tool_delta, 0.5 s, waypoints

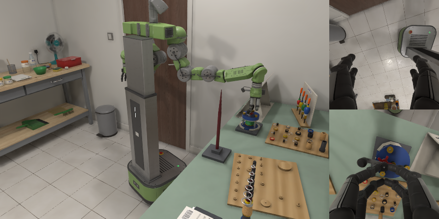R 557 658 1431, 0 100 0, 30 0 95, 13, tips 19 -14 146, 18 15 147, -18 5 143, -18 -5 143. L -367 696 2190, 0 100 0, 61 0 -79, 126, tips 18 74 147, 18 -74 147, -18 -74 147, -18 74 147. Base. Camera 820, -1 41 91, 100 3 0

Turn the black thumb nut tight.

R501494500500500543487t500518491i500472486m500483491r500517491 L500500500 B500500500
